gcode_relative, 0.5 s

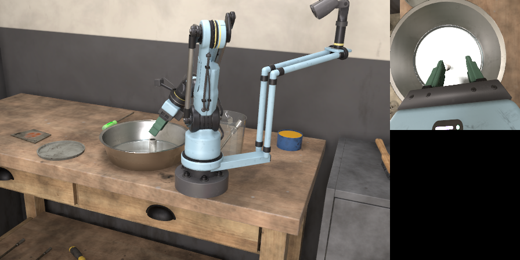R 271 49 92, 35 44 -83, 79 -62 1, 50. Camera -1021 462 586, 86 -37 -35, -39 -92 2

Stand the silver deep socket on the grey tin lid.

G91 G1 X-26.4 Y13.1 Z-19.5 A0.4 B-0.8 C17.9 S50.2
